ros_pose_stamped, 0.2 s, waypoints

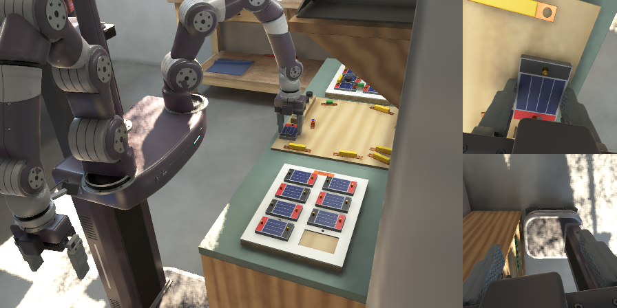R 101 -422 158, 0 1 -100, -99 -17 0, 94. L 312 423 28, 0 1 -100, -100 -5 -1, 55. Base. Camera 680 -792 782, -37 75 -56, 91 40 -7
right_pose: {position: {x: 0.1011, y: -0.4217, z: 0.1584}, orientation: {x: -0.765, y: 0.644, z: 0.002, w: 0.004}}
right_gripper: {position: 0.0940}
left_pose: {position: {x: 0.3124, y: 0.4233, z: 0.0277}, orientation: {x: -0.725, y: 0.688, z: 0.000, w: 0.004}}
left_gripper: {position: 0.0548}
base: {forward: 0.0000, left: 0.0000, turn_left: 0.000}

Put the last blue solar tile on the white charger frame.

right_pose: {position: {x: 0.1010, y: -0.4217, z: 0.1585}, orientation: {x: -0.765, y: 0.644, z: 0.002, w: 0.004}}
left_pose: {position: {x: 0.3125, y: 0.4234, z: 0.0307}, orientation: {x: -0.725, y: 0.688, z: 0.001, w: 0.004}}
left_gripper: {position: 0.0398}
base: {forward: 0.0000, left: -0.0001, turn_left: 0.000}
